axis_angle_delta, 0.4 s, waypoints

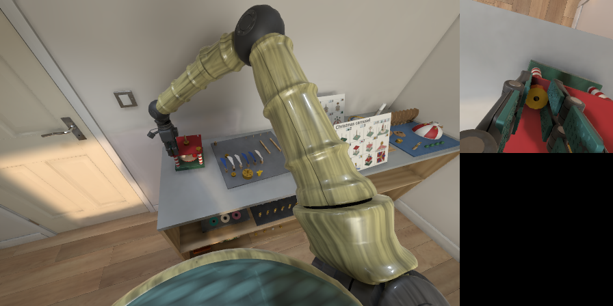R 805 39 949, 1 0 -100, 99 -13 1, 23. Base. Head -21 42. Camera 128 -29 1488, 69 -26 -68, -35 -94 0

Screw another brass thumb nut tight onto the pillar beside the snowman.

position: 0.1 -0.1 0.2; rotation: -0.03 -0.07 -1.00 7.2; gripper: 3.4
